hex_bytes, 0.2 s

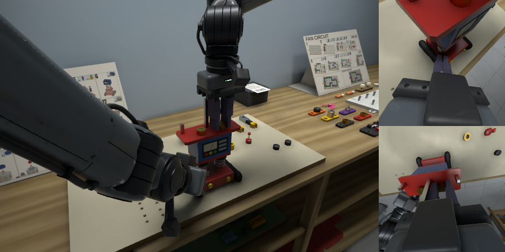R 62 248 478, 0 100 1, 89 0 45, 21. L 0 363 414, 30 66 69, 92 0 -40, 3. Base. Camera 430, -2 47 88, 100 4 0

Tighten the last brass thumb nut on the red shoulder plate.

7F77EF80D81A7F86339E0800800800800800800EE9800800800
